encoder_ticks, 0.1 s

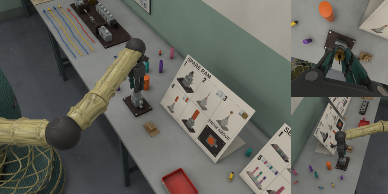R joints 111 28 81 86 108 92 -149, 809 -56 139, 0 0 -100, 44 -90 0, 25. Torso joints 408. Base. Camera 702 -1033 1130, 10 67 -74, 99 -15 0
3312,2370,2965,3027,3280,3096,348,25,408,0,0,2048

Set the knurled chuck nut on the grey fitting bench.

3307,2370,2973,3026,3276,3101,259,19,408,0,0,2048
